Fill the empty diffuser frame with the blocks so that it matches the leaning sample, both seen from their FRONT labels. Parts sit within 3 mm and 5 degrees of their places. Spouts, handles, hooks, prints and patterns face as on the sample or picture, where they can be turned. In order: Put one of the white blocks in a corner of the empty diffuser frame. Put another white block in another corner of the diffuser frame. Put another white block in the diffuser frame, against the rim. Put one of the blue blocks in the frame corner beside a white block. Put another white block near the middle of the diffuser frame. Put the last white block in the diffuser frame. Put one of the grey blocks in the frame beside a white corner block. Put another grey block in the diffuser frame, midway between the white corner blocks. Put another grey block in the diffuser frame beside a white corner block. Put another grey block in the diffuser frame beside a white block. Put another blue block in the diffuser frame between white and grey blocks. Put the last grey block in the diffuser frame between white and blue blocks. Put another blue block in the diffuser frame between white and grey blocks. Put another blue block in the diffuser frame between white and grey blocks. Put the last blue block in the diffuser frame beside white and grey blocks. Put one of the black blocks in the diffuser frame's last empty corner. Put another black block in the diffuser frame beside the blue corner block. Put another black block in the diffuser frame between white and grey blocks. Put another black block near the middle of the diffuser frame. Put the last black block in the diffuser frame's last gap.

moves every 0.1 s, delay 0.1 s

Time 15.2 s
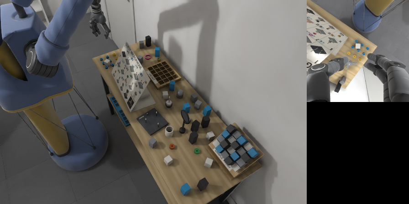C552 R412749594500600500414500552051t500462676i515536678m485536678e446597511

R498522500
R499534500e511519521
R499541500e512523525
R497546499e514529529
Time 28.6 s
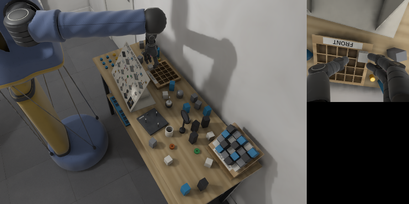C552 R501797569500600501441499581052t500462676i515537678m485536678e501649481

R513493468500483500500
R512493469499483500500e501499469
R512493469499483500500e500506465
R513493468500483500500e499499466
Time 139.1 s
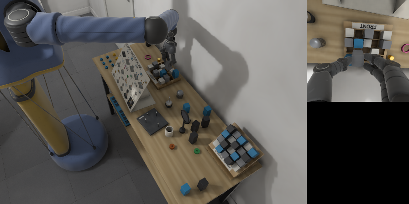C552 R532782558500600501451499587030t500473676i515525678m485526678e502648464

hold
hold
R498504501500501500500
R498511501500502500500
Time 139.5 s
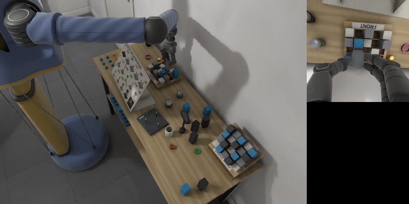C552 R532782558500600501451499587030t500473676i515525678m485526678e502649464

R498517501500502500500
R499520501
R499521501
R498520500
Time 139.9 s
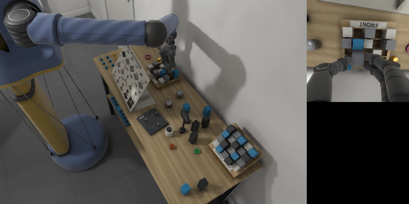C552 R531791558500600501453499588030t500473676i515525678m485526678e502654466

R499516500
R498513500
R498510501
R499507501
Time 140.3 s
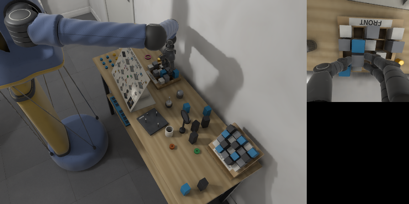C552 R531798558500600501453499588030t500473676i515525678m485526678e502659467

R499506500e500505506
R498507501e500504508
R499506501e500506506
R499505501
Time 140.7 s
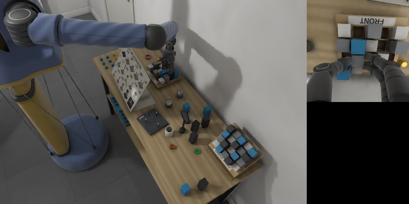C552 R532802558500600501453499588030t500473676i515525678m485526678e501661469

R498502500
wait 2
Rt500518494i500485496m500486496
Rt500506498i500495499m500495499
Rt500499500i500501500m500501500
Rt500498500i500502500m500502500
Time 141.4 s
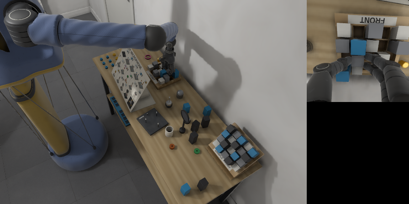C552 R531803558500600501453499588031t500472676i515525678m485526678e501662469

Rt500497500i500503500m500504500
Rt500497500i500504500
Ri500503500
Rt500499500i500503500
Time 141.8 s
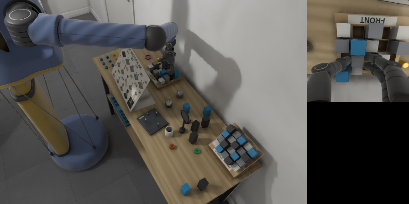C552 R531803558500600501453499588038t500469676i515529678m485530678e501662469

R499496500t500497500i500505500m500504500
R499487500t500494500i500506500m500506500
R500476498
R508470488
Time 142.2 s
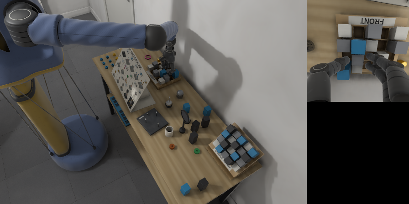C552 R532800558500600501453499588047t500464676i515534678m485534678e501661468

R516470477
R523477466499501500500
R527487460e499490478
R530494458e498495478
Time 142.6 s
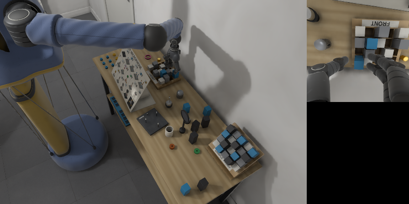C552 R540789546500600501454500589051t500462676i515536678m485536678e501654458

R530497458500501500500e498499478
R529500457e497500479
R529501457e497504481
R530500457500501500500e498503485
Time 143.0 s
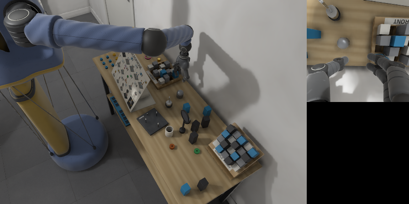C552 R554789527500600501455499589052t500462676i515536678m485536678e500651448

R529501457
R529501457
R529502458499501499500
R529501458
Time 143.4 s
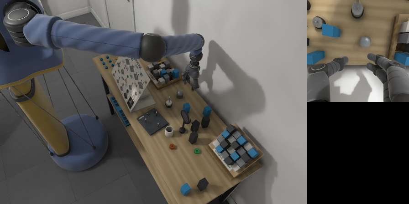C552 R567790507499600501456499590052t500462676i515536678m485536678e499652440

R529501457e499506497
R529502458e500506502
R529503459500501499500e502510505
R528503460
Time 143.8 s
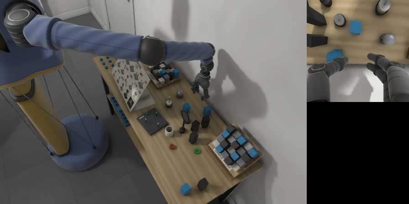C552 R581792488499600501456499590052t500462676i515536678m485536678e498653437

R525504463
R520503471
R513502479499501499500
R506500489
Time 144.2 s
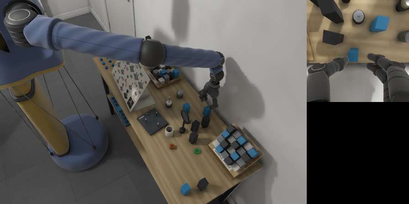C552 R592794473500600501457499590052t500462676i515536678m485536678e498657438

hold
hold
hold
R498498500
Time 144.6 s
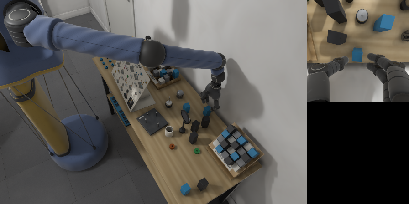C552 R593795471500600501458499591052t500462676i515536678m485536678e498658438

hold
R498498500
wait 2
R498506499
R499515498t500503500i500497500m500497500
R499516498t500505499i500496499m500496499
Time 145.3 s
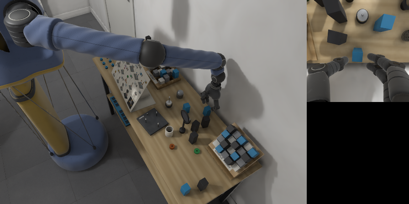C552 R593796471500600501458500591052t500462676i515536678m485536678e498659439

R499512500t500503500i500498500m500498500
R498508501t500506499i500495499m500495499
R498504501t500499500i500501500m500500501
Ri500501500
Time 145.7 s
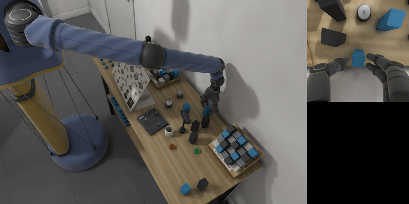C552 R593803470500600501458499591044t500466676i515533678m485533678e498664441

Rt500497501
Rt500503501i500496500m500496500
Rm500494500
Rt500505500
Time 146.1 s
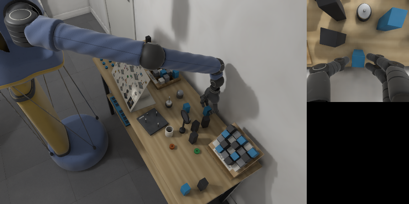C552 R593803470500600501458500591045t500465677i515533678m485533678e498664441

Rt500505500i500496500m500495500
Rt500505500i500496501m500494500
Rt500505500i500496500
Rt500504499i500498500m500497499
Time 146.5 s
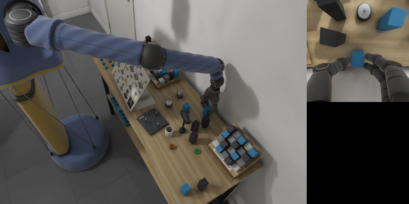C552 R593803471500600501458500591033t500471677i515528678m485526679e498664441

Rt500513495i500491497m500490496
Rt500522491i500484494m500483493
Rt500524490i500482493m500481493
R497497501t500524491i500481494m500480494
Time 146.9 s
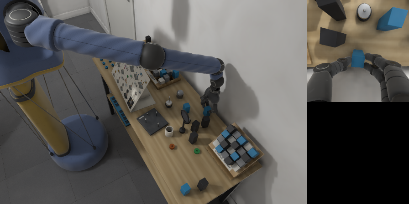C552 R593803470500600501458500591030t500473676i515527678m485525678e498664441

R496490504500501500500i500482494
R494481508500503500500
R489474516500507500500m500480493
R483471525500511500500e501484498
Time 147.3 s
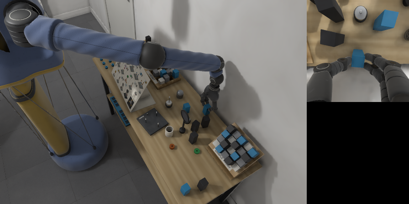C552 R592798473500600501461500592030t500473676i515526678m485525678e498662439

R479471533500514501500
R477472538500516501500
R476477540500517501500
R475480541500517501500
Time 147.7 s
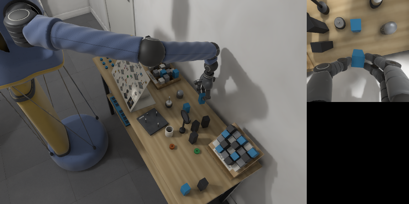C552 R583787488501600500482500598030t500473676i515526678m485525678e498654435

R475483541500517501500
R475485541501517500500e504500511
R475488541501517500500e504501513
R475489541500518501500e503505517
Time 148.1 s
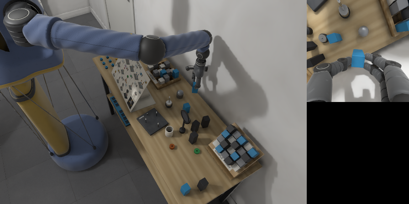C552 R573780506501600501509499600030t500473676i515526678m485525678e498652436

R474491542500518501500e504507519
R476491542500517500500e504506520
R475493541500517501500e503508521
R475494541501517501500e503508521
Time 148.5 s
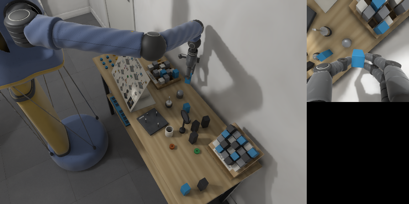C552 R562777525500600500535500593030t500473676i515526678m485525678e499653443

R476494541501518500500e504503524
R475495542500518500500e504495530
R475496541500517500500e504498530
R475496541500517500500e502503528
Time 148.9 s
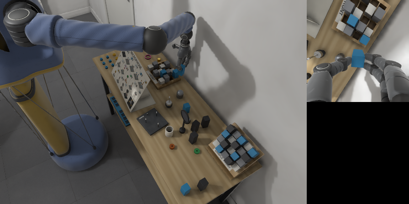C552 R552775543500600500560499580030t500473676i515526678m485525678e501652453

R475500541500517501500e502502531
R476502540501517501500e502499533
R477504538501516500500e501505530
R480504535500515500500e499509529
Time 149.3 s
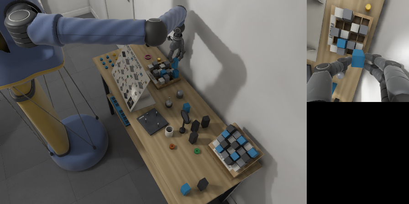C552 R542776561500600501578500562030t500473676i515526678m485525678e502652466

R482508527500511500500
R488504519501508500500
R493502509
R497500502500501500500
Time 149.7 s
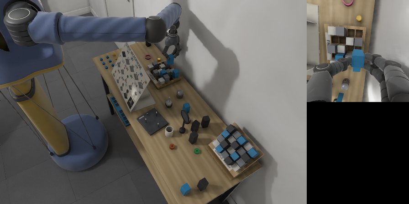C552 R536779571499600501587500549030t500473676i515526678m485525678e502655475

hold
hold
R498503501500499500500
R498510501500498500500
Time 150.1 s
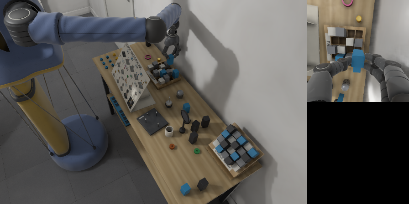C552 R536779571500600501587500549030t500473676i515526678m485525678e502656475

R499517500
R499520500500499499500
R498521501
R498519501
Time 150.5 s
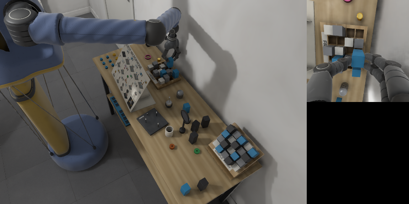C552 R535788571500600501586500551030t500473676i515526678m485525678e501660477

R498516500e499510507
R498513500
R499509501
R499507500
